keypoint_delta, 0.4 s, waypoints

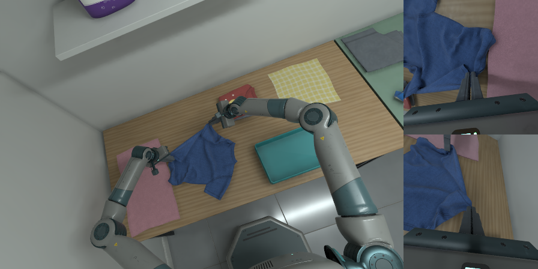R -173 1109 516, -62 78 10, -21 -28 94, 2. L -405 1147 335, 20 97 17, -87 25 -43, 4. Base. Camera 1207, -19 91 37, 98 20 0

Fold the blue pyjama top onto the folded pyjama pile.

R489566535497497517499498508 L491533522507498510497498509 B500500500
